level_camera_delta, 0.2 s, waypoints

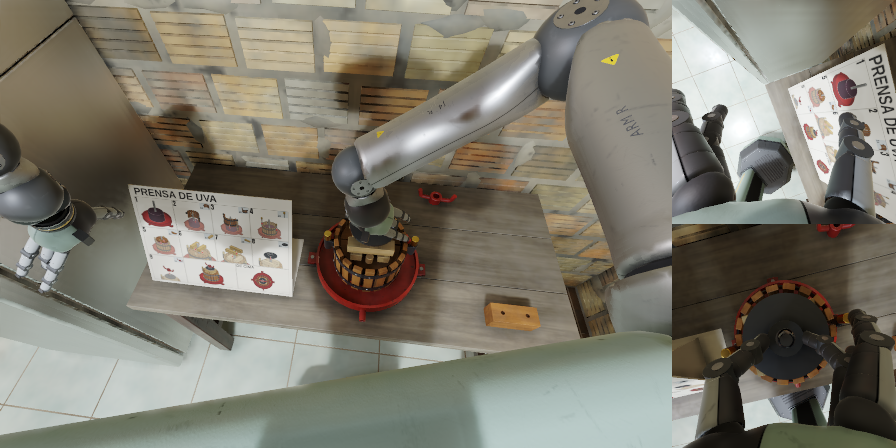R 89 622 409, 16 88 44, 96 -3 -29, 34, tips 0 -25 144, 23 77 145, 0 27 146, -23 84 143. L -498 539 308, -36 91 21, 51 0 86, 126, tips 0 76 145, 23 -102 129, 0 -74 146, -23 -101 130. Base. Camera 870, 0 84 54, 100 0 0

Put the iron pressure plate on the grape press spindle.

R499514499500500500485t500525490i500500500m500461482r500505497 L500500499t500500500i500500500m500499500r500499499 B500500500
